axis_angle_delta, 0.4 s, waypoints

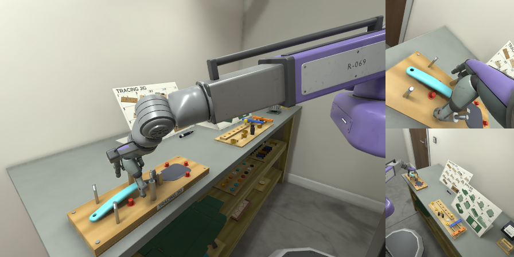R 620 372 69, 3 -5 -100, 97 -23 4, 64, tips 15 -8 122, 17 103 119, 6 38 90, -9 31 79, -18 32 70. Base. Camera 282 664 358, 43 -84 -32, -89 -46 -1

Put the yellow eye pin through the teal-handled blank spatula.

position: 0.0 -0.2 0.9; rotation: -0.12 0.07 -0.99 0.5; gripper: 5.8; thumb: 0.0 0.6 0.0; index: -0.1 -0.4 0.1; middle: 0.1 -0.1 -0.4; ring: 0.0 0.0 0.0; little: 0.0 0.0 0.1
base: 0.0 0.0 0.0
